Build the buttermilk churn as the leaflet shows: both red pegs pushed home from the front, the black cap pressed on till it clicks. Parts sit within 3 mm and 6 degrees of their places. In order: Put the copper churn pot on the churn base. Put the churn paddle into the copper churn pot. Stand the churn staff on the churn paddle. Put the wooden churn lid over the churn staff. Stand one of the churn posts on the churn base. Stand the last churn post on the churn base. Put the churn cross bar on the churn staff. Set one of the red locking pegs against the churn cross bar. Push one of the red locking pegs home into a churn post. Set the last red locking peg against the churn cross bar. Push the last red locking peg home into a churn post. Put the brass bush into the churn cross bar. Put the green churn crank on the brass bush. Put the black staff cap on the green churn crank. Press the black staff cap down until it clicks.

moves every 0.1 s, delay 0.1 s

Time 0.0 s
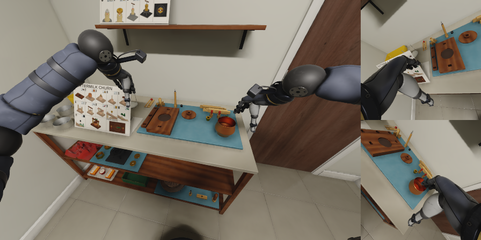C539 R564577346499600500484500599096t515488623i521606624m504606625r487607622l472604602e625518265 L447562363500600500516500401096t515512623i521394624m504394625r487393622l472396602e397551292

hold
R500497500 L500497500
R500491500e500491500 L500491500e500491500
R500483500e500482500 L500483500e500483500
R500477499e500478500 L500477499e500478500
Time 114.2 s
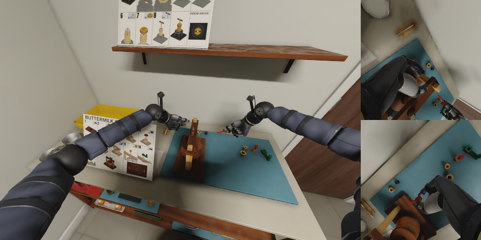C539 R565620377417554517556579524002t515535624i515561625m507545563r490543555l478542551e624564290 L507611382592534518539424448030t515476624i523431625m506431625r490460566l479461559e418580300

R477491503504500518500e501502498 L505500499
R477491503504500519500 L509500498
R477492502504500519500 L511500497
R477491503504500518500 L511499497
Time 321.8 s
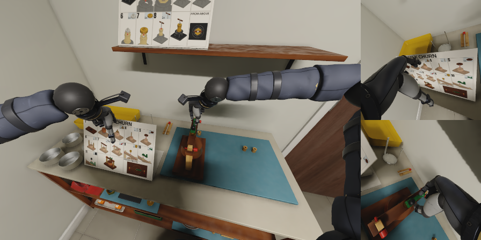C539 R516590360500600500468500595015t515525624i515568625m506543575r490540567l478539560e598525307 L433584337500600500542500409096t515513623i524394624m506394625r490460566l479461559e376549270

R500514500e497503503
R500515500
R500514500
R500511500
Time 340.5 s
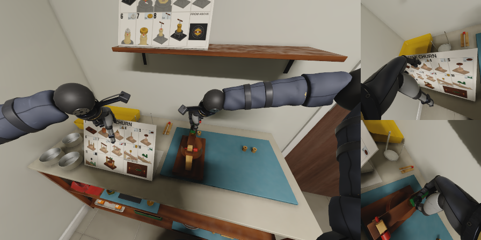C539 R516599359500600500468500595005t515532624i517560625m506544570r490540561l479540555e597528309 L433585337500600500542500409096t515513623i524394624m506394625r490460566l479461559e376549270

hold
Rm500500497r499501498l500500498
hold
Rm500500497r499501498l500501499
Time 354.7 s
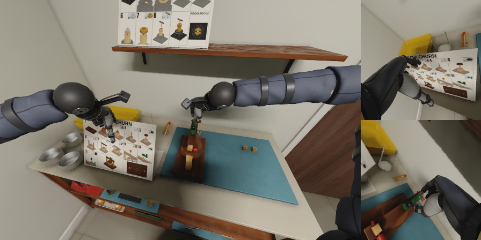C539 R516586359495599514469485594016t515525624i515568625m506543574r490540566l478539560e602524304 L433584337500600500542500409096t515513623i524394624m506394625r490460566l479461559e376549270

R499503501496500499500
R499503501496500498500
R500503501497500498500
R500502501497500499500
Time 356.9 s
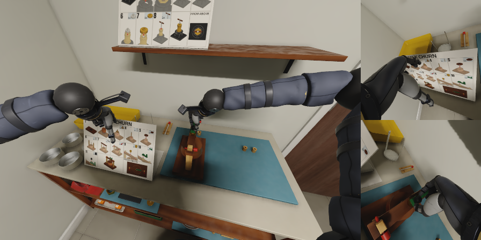C539 R516599359500600500468500595012t515528624i515566625m506543574r490540566l478539560e597527309 L433585337500600500542500409096t515513623i524394624m506394625r490460566l479461559e376549269

Rt500504500i500495500
Rt500499500i501495500
Rt501505498i501494498l500500499
Rt501512496i502489496m500500497r500500497l500500497
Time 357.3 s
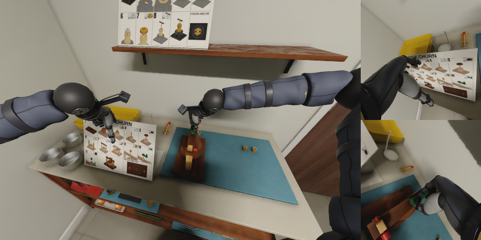C539 R516599359500600500468500595007t515530625i515562626m506543574r490540566l478539560e597527309 L433585337500600500542500409096t515513623i524394624m506394625r490460566l479461559e376549270

Rt502519494i502486494l501500497
Rm500500497r500500497
Ri502486495m500500497r500500497l501501498
Rm500500497l501501498
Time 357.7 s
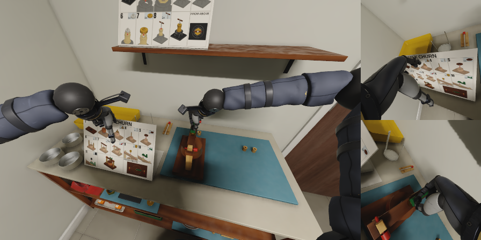C539 R516599359500600500468500595005t515531624i516560625m506544572r490540563l479539557e597527309 L433585337500600500542500409096t515513623i524394624m506394625r490460566l479461559e376549269

Rt501516495m500500497r500500497l500500498
R500499500m500500497r500500497l500500498
hold
Rm500500497r500501498l500501498
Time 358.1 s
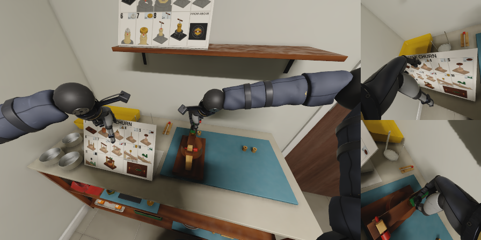C539 R516599359500600500468500595005t515532624i516561625m507544568r490540560l479540554e597527309 L433585337500600500542500409096t515513623i524394624m506394625r490460566l479461559e376549269

hold
Ri503485495m500500497r500501498l500501498
hold
hold
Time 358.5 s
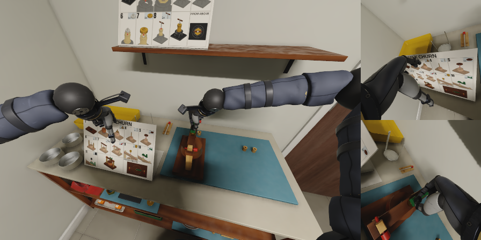C539 R516599359500600500468500595005t515532624i516561625m507544565r490541557l478541552e597527309 L433585337500600500542500409096t515513623i524394624m506394625r490460566l479461559e376549270

R500501499m500501499r499501499
R501502499501500501500
R501502499
Rt502516495r500502500
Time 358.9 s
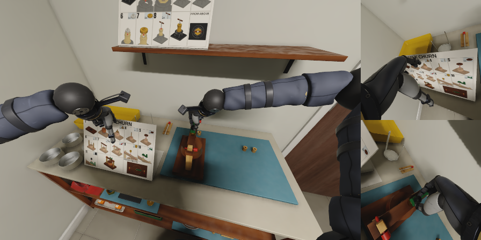C539 R516599359500600500468500595006t515532624i517561625m507545563r490542556l478541551e597528309 L433585337500600500542500409096t515513623i524394624m506394625r490460566l479461559e376549269

R500501500
hold
hold
hold
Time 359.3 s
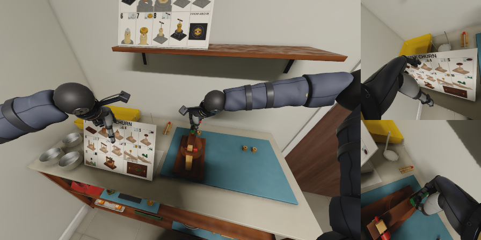C539 R516599359499600501468499595006t515532624i517561625m507545563r490543556l478541551e598528309 L433585337500600500542500409096t515513623i524394624m506394625r490460566l479461559e376549270

hold
Rt501508498i500492498
Rt500499500i500499500
Rt500498500i500501500
Rt500497500i501502500
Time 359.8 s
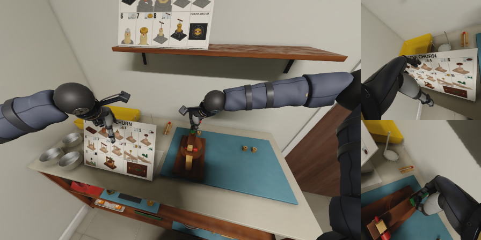C539 R516599359499600501468499595008t515531624i516562625m507545563r490543556l478541551e597528309 L433585337500600500542500409096t515513623i524394624m506394625r490460566l479461559e376549270

Rt500497500i500504500
Rt500496500i500505500m500499503r500499502l500499501
Ri499504500m500499507r500498506l501497503
Ri499503500m500498507r500499504l501498505
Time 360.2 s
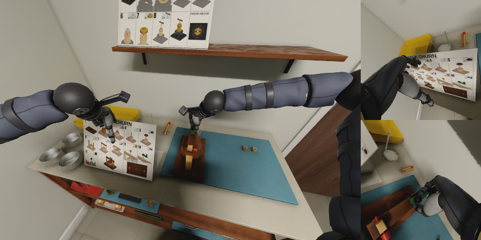C539 R516599359500600501468499595013t515527624i516567625m507544564r490543557l478541552e597528309 L433585337500600500542500409096t515513623i524394624m506394625r490460566l479461559e376549269

Rt500499500m500500506r500497504l500499503
Rm500500505r500498504l500500502
Rm500500502l500500502
Rm499500502
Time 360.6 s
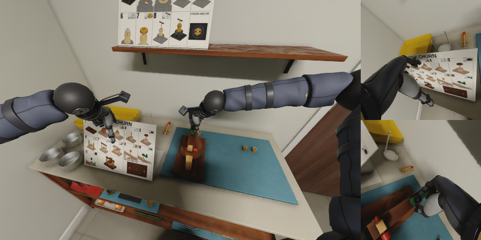C539 R516599359500600501468499595015t515526624i516569625m507543573r490540564l478539556e597528309 L433585337500600500542500409096t515513623i524394624m506394625r490460566l479461559e376549269

Rr500500502l501500502
Rr500501502
R500496500l500500502
R500488500
R500484499503500501500
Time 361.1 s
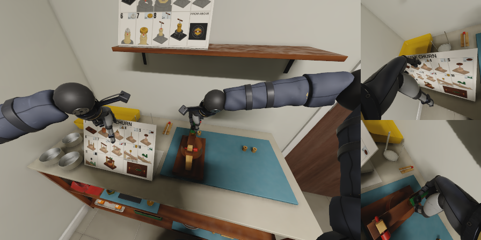C539 R516598359500600501468499595015t515525624i516569625m506543574r490540566l479539559e597528309 L433585337500600500542500409096t515513623i524394624m506394625r490460566l479461559e376549269

R501487498506500502500e505495494
R502492497508500502500e507497494
R502495497511500503500e509501494
R502497497511500503500e510505495
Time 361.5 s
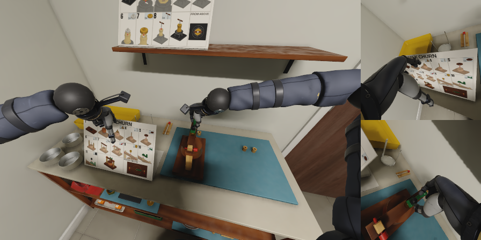C539 R516593359497599511468489594015t515525624i516569625m506543574r490540567l478539559e600526306 L433585337500600500542500409096t515513623i524394624m506394625r490460566l479461559e376549270

R501497497508500503500
R500498498505500502500
hold
hold
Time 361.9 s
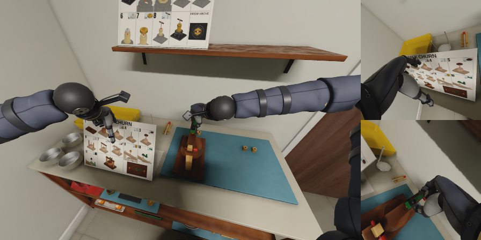C539 R516592358493597521469478592015t515525624i516569625m506543574r490540567l478539559e603528305 L433584337500600500542500409096t515513623i524394624m506394625r490460566l479461559e376549270

hold
Rt505501501i499504500m500500502
Rt529514498i500522499m500500514r500499504l501500501
Rt547534485i501549491m498528545r498509534l500499513
Rt545552468i506559479m497581544r493551553l492522540
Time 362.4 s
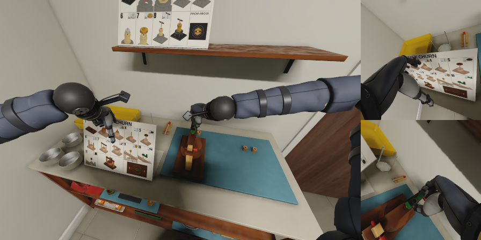C539 R516592358493597521469478592016t518526625i515572626m506543575r490540567l478539559e603528305 L433584337500600500542500409096t515513623i524394624m506394625r490460566l479461559e376549269

Rt519559457i509549474m499601514r493596530l482565537
Rt494548462i509525482m501576486r495588500l479577513
Rt486528479i506510490l487557488
Rt492509493i502499501m500507495r500513490l497522487
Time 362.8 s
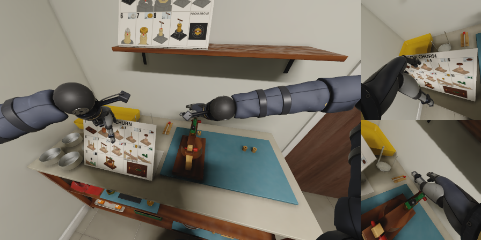C539 R516592358493597521469478592032t567593581i524640601m504640614r483626613l462596603e603528305 L433584337500600500542500409096t515513623i524394624m506394625r490460566l479461559e376549270

Rt497494506i495478518m499480512r500493504l500505496
Rt495479513i491445529m499432515r502455516l503480512
Rt485465513i492420521m501404482r505414496l511443510
Rt473456503i497431506m503425454r507417459l517425479
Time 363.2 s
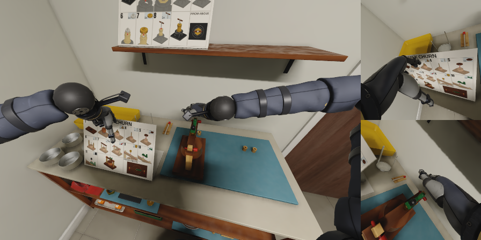C539 R516592358493597521469478592008t556595582i520618618m503619623r483622614l460613594e603528305 L433584337500600500542500409096t515513623i524394624m506394625r490460566l479461559e376549270

Rt472462494i501458496m502466457r506452451l513447459
Rt480475495i501486497m501493481l509481464
Rt490489496i500496499m500498493l503498484
Rt496498498m500500495r500500494l501500495
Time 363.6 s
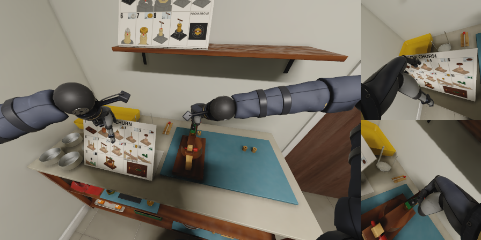C539 R516592358493597521469478592000t529551584i517550625m506544580r490540574l476539569e603528305 L433584337500600500542500409096t515513623i524394624m506394625r490460566l479461559e376549270

R500501500t498498498i500498500l500500497
R500504500i500499500
R500506500
R500506500
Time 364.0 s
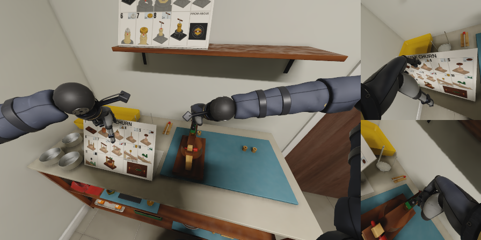C539 R516592358493597521469478592000t522545581i517548625m506544574r490540567l477539560e603528305 L433584337500600500542500409096t515513623i524394624m506394625r490460566l479461559e376549270

R500507500
R500507500
R500507499
R500508499
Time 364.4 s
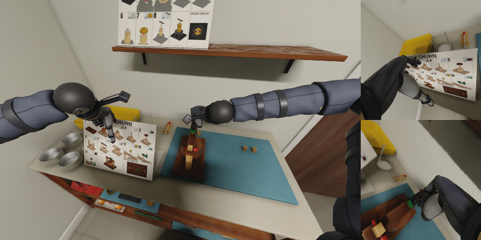C539 R516595359493597521469477592000t521544580i517547624m506544574r490540566l477539560e603530306 L433584337500600500542500409096t515513623i524394624m506394625r490460566l479461559e376549270

R501511499
R502515500
R502515500
R502515500
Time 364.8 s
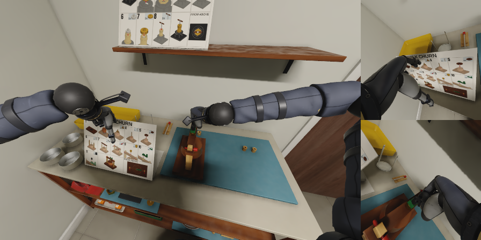C539 R516596359492597523469476592000t521544580i517548625m506544574r490540566l477539560e603531307 L433584337500600500542500409096t515513623i524394624m506394625r490460566l479461559e376549270

hold
hold
R502510500
R502504500e498496500
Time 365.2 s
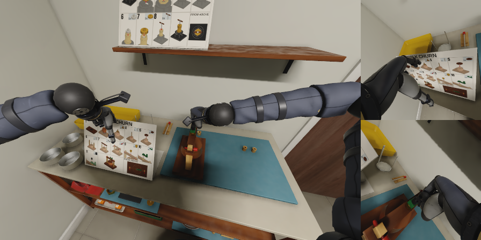C539 R516596359492597524469475592000t521544580i517549625m506544574r490540566l477539560e603531307 L433584337500600500542500409096t515513623i524394624m506394625r490460566l479461559e376549270

R502499501e497494499
R501495501e499494498
R500490500i500499500e500493497
R500487499
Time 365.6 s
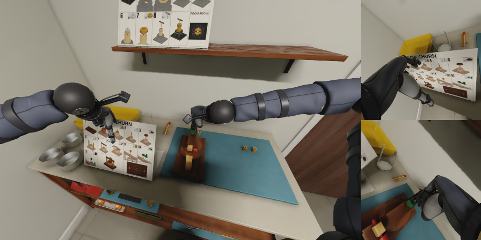C539 R517595358493597521469478592000t521544580i517548625m506544574r490540566l477539560e603529305 L433585337500600500542500409096t515513623i524394624m506394625r490460566l479461559e376549269

R500492499i500501500
hold
Ri500502501
Ri500502501
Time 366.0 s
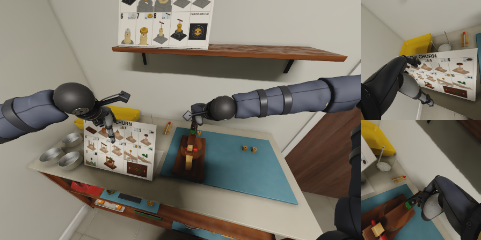C539 R517592358493597521469478592000t521544580i518546624m506544574r490540566l477539560e603528305 L433584337500600500542500409096t515513623i524394624m506394625r490460566l479461559e376549270

R500498500
R500491500
R500485500
R500483499
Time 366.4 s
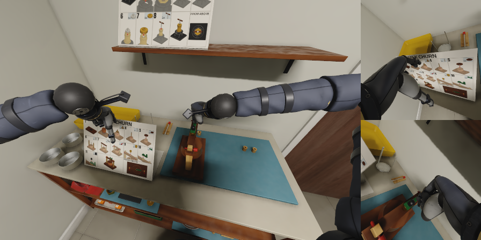C539 R517590358493597521469478592000t521544580i518548625m506544574r490540566l477539560e603527304 L433585337500600500542500409096t515513623i524394624m506394625r490460566l479461559e376549269

R500485500
R500491500
hold
hold
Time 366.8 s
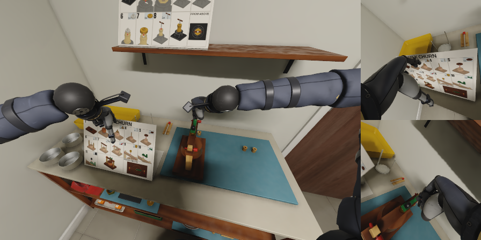C539 R517584358493597521469478592000t521544580i518548625m506544574r490540566l477539560e604525303 L433585337500600500542500409096t515513623i524394624m506394625r490460566l479461559e376549270

hold
Rt500501502i499503501
Rt499498518i498517504
Rt496481538i497537504l501500500
Rt495458540i499543501
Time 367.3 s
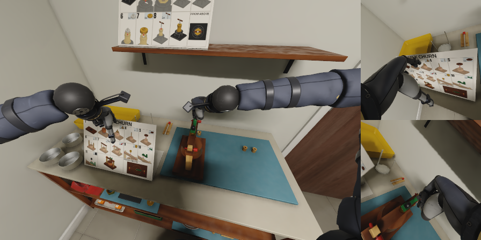C539 R517584358493597521469478592000t521544592i516558627m506544574r490540566l477539560e604525303 L433585337500600500542500409096t515513623i524394624m506394625r490460566l479461559e376549270

Rt495448523i500540495l501500500
Rt497464506l501500500
Rt499482499
Rt500493498
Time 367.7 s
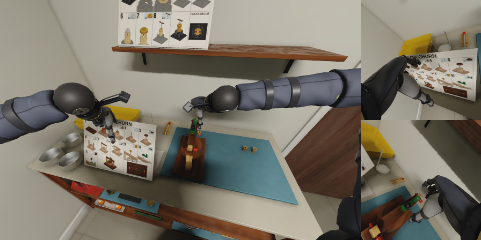C539 R517584358493597521469478592066t515492624i515604624m506544574r490540566l479539560e604525303 L433585337500600500542500409096t515513623i524394624m506394625r490460566l479461559e376549269

Rt500497499
Rt500507501i500490502
Rt500515501i500481502
Rt500514501
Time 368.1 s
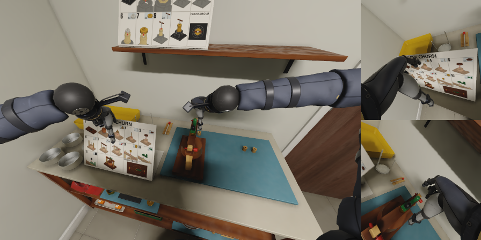C539 R517584358493597521469478592064t515493624i515599625m506544574r490540566l479539560e604525303 L433585337500600500542500409096t515513623i524394624m506394625r490460566l479461559e376549269

Rt500510500i500488500
Rt500510500i500489500
Rt500512500i500488500
Rt500511500i500488500
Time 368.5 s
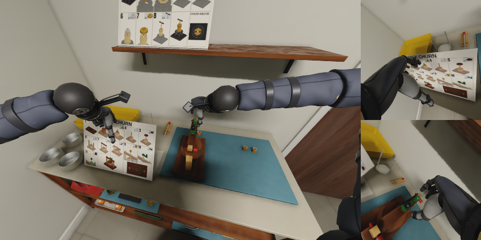C539 R517584358493597521469478592039t515508625i515581626m506544574r490540566l479539560e604525303 L433585337500600500542500409096t515513623i524394624m506394625r490460566l479461559e376549270

Rt500510500i500493500
Rt500509500i500495500
Rt500498500i500498500
Rt501507499i501488498m500500499r500500499l500500499
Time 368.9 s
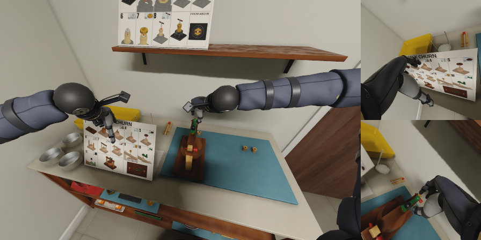C539 R517584358493597521469478592023t515520625i516572626m506544574r490540566l479539560e604525303 L433585337500600500542500409096t515513623i524394624m506394625r490460566l479461559e376549270

Rt500503500i499498500m500500501r499500500l500500499
Rt500510498i500493498m501500500r500500499
Rt501520495i502485495m500500497r500500498l500501498
Rt500500501i500503500m500500501r500500501l500500501
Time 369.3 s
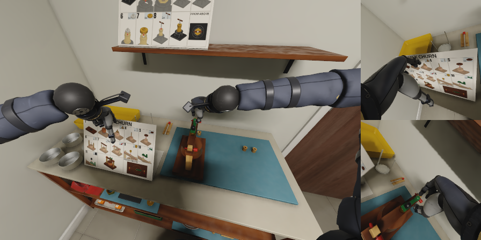C539 R517584358493597521469478592015t515525624i515566625m506544574r490540566l479539559e604525303 L433585337500600500542500409096t515513623i524394624m506394625r490460566l479461559e376549270

Rt500494502i499509502m499500501r500500501
Rm500500502
hold
hold
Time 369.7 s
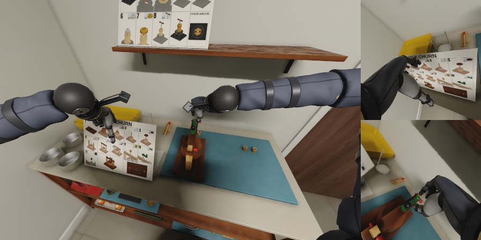C539 R517584358493597521469478592016t515525625i515569625m506544574r490540566l478539560e604525303 L433585337500600500542500409096t515513623i524394624m506394625r490460566l479461559e376549270

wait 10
R500501500498500500500
R499502501497500499500
R499502502497500499500
R499503501497500499500
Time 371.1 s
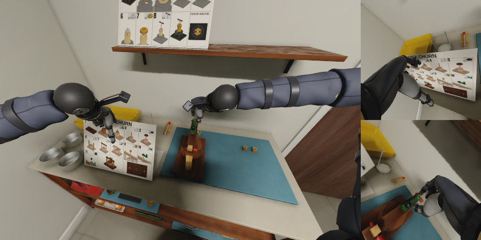C539 R516585358494598519469480593016t515525625i515569625m506544574r490540566l478539560e603524303 L433585337500600500542500409096t515513623i524394624m506394625r490460566l479461559e376549270

R500503501496500499500
R500502501496500498500
R499502501497500499500
R499502501497500499500e495496501
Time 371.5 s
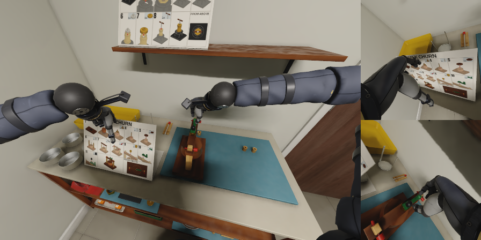C539 R516586359495599514469485594016t515525625i515569625m506544574r490540566l478539560e602524304 L433585337500600500542500409096t515513623i524394624m506394625r490460566l479461559e376549270

R500503501496500499500
R500502501496500499500
R500503501496500499500
R499503501497500498500
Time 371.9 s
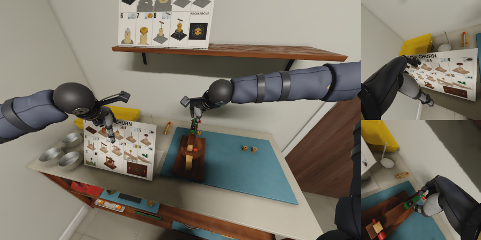C539 R516587359497600509468491594016t515525625i515569625m506544574r490540566l478539560e600523304 L433584337500600500542500409096t515513623i524394624m506394625r490460566l479461559e376549270

R499503501497500498500
R499502501496500499500
R500503501497500499500
R500505501498500499500
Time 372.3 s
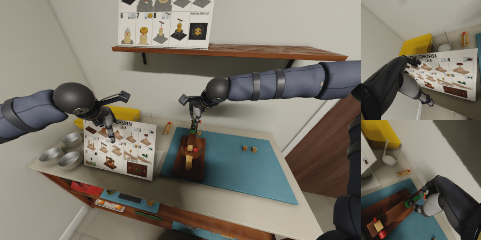C539 R516588359499600504468496595016t515525625i515569625m506544574r490540566l478539560e598522306 L433584337500600500542500409096t515513623i524394624m506394625r490460566l479461559e376549270

R500508500498500500500
R500512500
R500514500
R500515500
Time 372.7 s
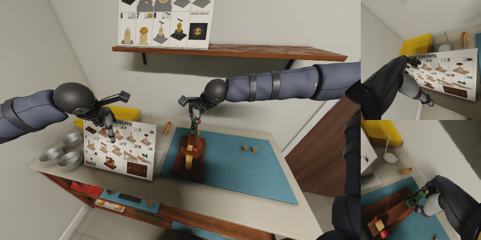C539 R516592359500600500468500595016t515525625i515569625m506544574r490540566l478539560e597524307 L433584337500600500542500409096t515513623i524394624m506394625r490460566l479461559e376549270

R500515499e497504504
R500513500e497502503
R500508500
hold
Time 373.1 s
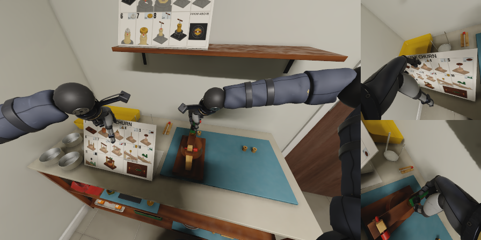C539 R516598359500600500468500595016t515525625i515569625m506544574r490540566l478539560e597526308 L433585337500600500542500409096t515513623i524394624m506394625r490460566l479461559e376549269

hold
hold
Rt500507500i500496500
hold
Rt500507499
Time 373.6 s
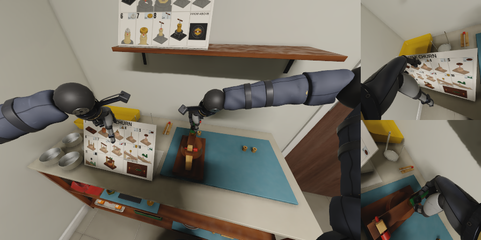C539 R516599359500600500468500595016t515525625i515569625m506544574r490540566l478539560e597526309 L433585337500600500542500409096t515513623i524394624m506394625r490460566l479461559e376549270

Rt500506499i500496500
Rt500505500i500496500
Rt500499500i499500500
Rt500505498i500494498m500500499r500500499l501500499
